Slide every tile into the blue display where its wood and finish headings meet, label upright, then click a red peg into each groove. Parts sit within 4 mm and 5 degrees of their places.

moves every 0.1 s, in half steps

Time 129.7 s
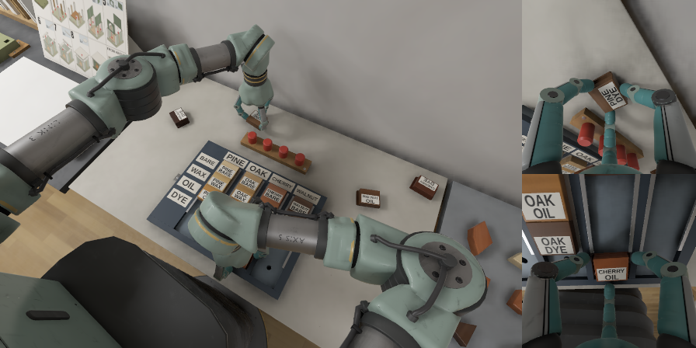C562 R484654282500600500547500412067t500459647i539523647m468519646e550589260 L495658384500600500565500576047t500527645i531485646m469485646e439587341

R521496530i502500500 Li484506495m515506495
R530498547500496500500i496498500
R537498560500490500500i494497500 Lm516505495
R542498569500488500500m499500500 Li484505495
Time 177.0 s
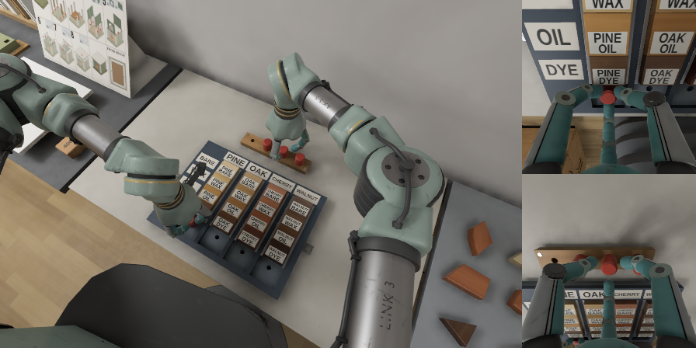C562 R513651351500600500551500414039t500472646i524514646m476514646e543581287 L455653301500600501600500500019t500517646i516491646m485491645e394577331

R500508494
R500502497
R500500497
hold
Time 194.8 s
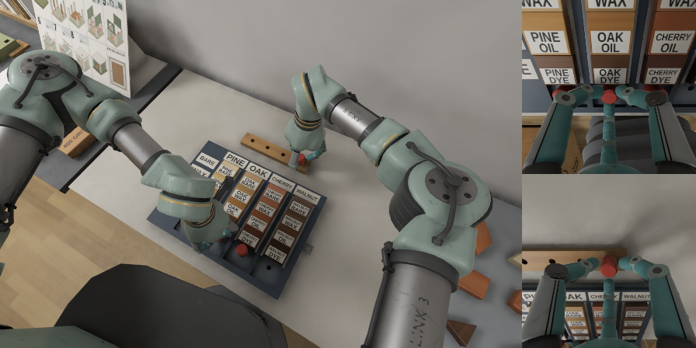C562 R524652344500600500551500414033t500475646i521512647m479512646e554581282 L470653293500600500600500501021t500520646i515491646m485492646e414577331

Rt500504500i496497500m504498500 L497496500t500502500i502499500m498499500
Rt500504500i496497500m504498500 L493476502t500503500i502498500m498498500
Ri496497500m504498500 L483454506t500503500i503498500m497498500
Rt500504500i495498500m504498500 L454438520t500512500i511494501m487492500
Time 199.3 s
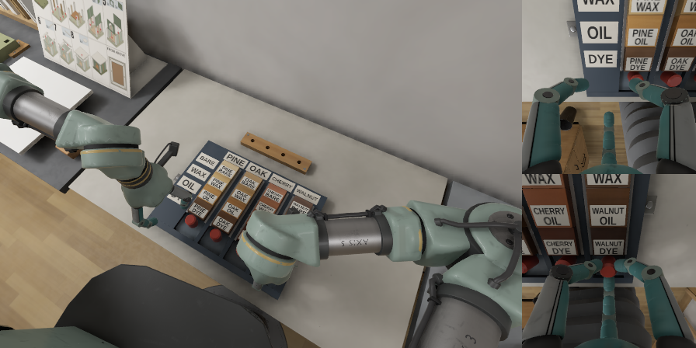C562 R502651275500600502551502414019t500481646i515509646m486508645e571586269 L443642307500600500600500501067t500541646i536479647m464479647e378567326

R499514499
R500516497t500520490i480483486m520488487
R500518497t500522488i477481483m523486484
R500518497t500524487i474480481m525485482
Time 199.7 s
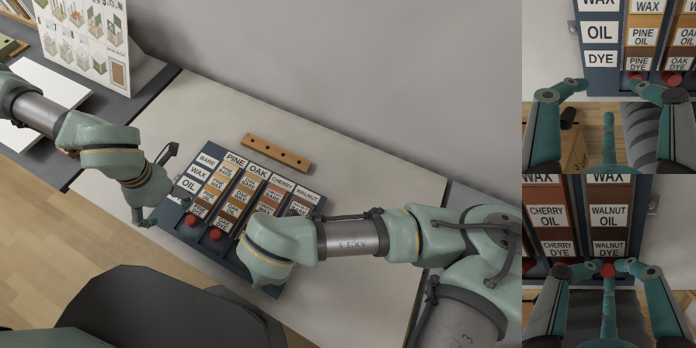C562 R502652275500600503551502414019t500481646i516508646m487508645e571587269 L443642307500600500600500501067t500541646i536479647m464479647e378567326

R501516499t500525485i473480479m526484481
hold
R500500497t500525486
R500494497
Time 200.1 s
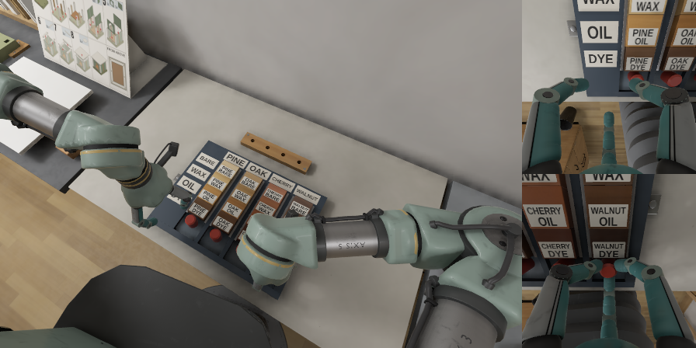C562 R502653275500600503551502414019t500481645i516508646m487508645e571588268 L443642307500600500600500501067t500541646i536479647m464479647e378567326

R500492497
hold
hold
Rt500519490i478484486m520487487
R500496497t500507497i492494496m507495496
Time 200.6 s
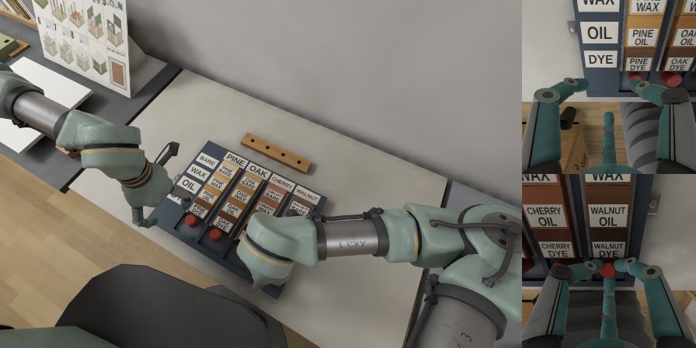C562 R502653275500600502551502414019t500481646i516508646m487508645e571588269 L443642307500600500600500501067t500541646i536479647m464479647e378567326

Rt500499500i501500500m499500500
R500494497t500498500i502501500m498501500
R501478499t500497500i502501500m498502500
R504456498t500497499i503502499m497502499
R517428499t500489500i510506499m489506500
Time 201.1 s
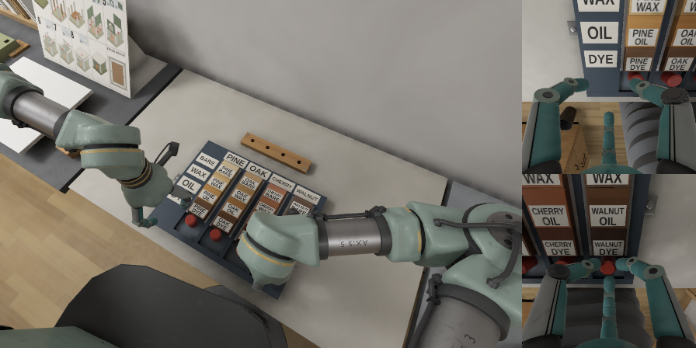C562 R502650275500600502551502414026t500477646i518510646m484510645e571585269 L443642307500600500600500501067t500541646i536479647m464479647e378567326

R535412500t500492500i509506500m489506501
R568420498497500500500t500494501
R597440493
R616466485
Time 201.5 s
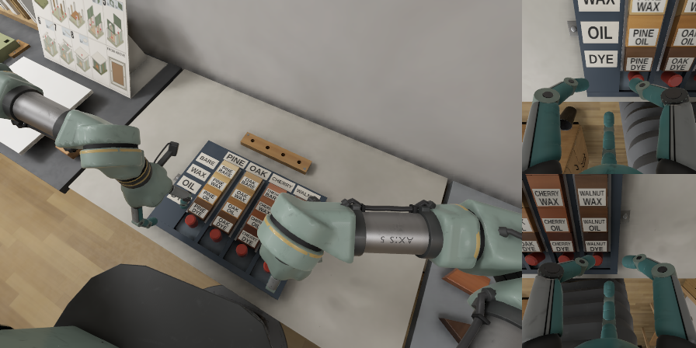C562 R512636275500600501551501414046t500468646i527515646m474516646e580575259 L443642307500600500600500501067t500541646i536479647m464479647e378567326

R614484481497500500500m499500500
R597496481
R572498488
R541498492
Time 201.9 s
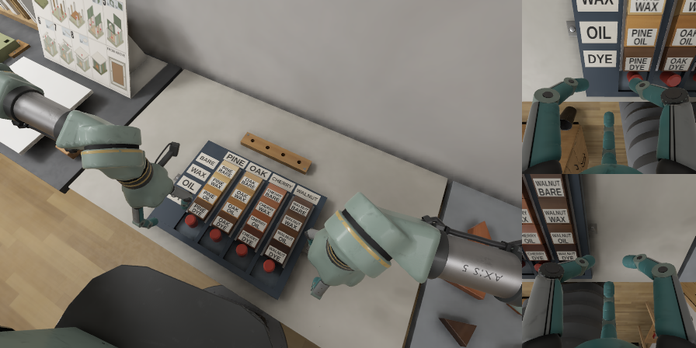C562 R529635272499600500551501414047t500468647i527516646m473516646e592572240 L443642307500600500600500501067t500541646i536479647m464479647e378567326

R517498497
hold
hold
hold
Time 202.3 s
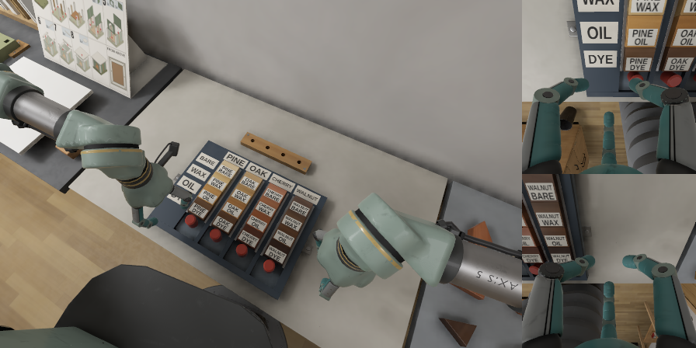C562 R532635272500600500551500414047t500468647i527516646m473516646e593572237 L443642307500600500600500501067t500541646i536479647m464479647e378567326

L494474500
L485452505
L455436521
L425440539
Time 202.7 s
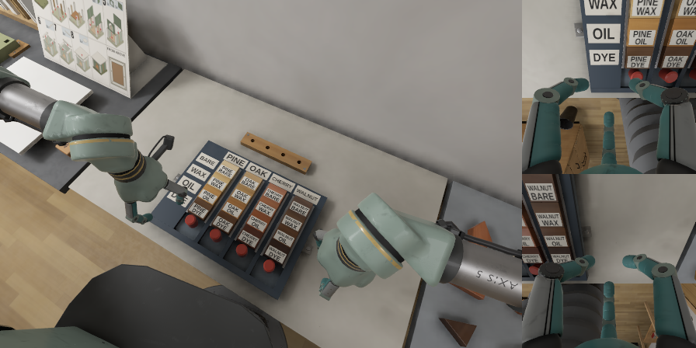C562 R533635272500600500551500414047t500468647i527516646m473516646e593572237 L440636308500600500600500500067t500541646i536479647m464479647e374563324

L399458556
L386478560
L398494553
L421498541
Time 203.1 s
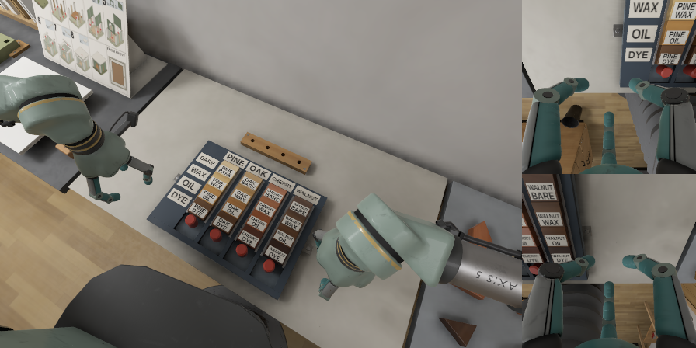C562 R532635272500600500551500414047t500468647i527516646m473516646e593572237 L422631318500600500600500501067t500541646i536479647m464479647e353562312

L455498524
hold
hold
hold
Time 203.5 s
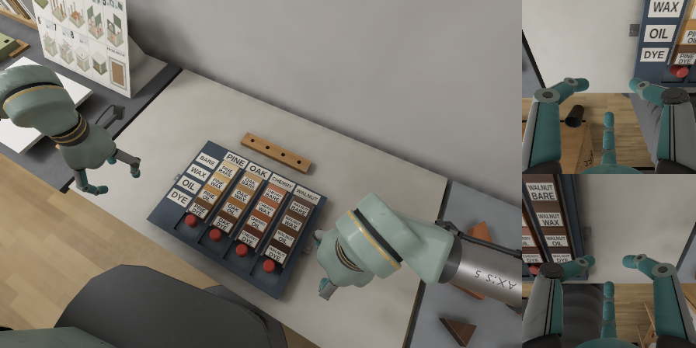C562 R532635272500600500551500414047t500468647i527516646m473516646e593572237 L417631322500600500600500501067t500541646i536479647m464479647e348562309

hold
hold
hold
hold
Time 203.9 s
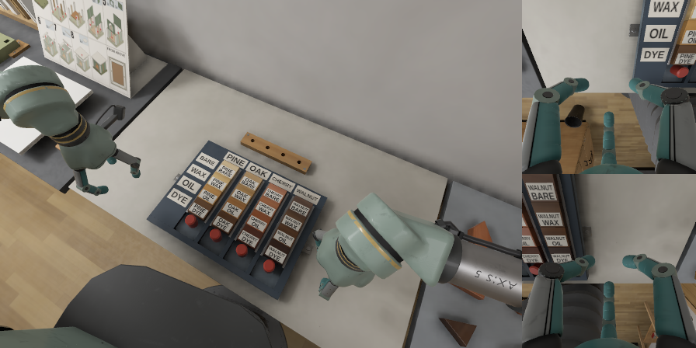C562 R532635272500600500551500414047t500468647i527516646m473516646e593572237 L417631321500600500600500501067t500541646i536479647m464479647e348562309

hold
hold
hold
hold
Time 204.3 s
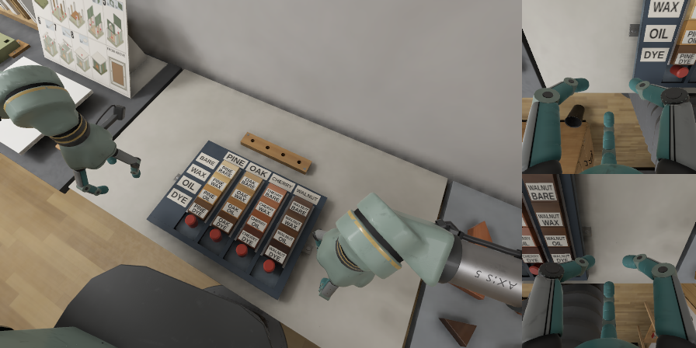C562 R532635272500600500551500414047t500468647i527516646m473516646e593572237 L417631321500600500600500501067t500541646i536479647m464479647e348562309

done
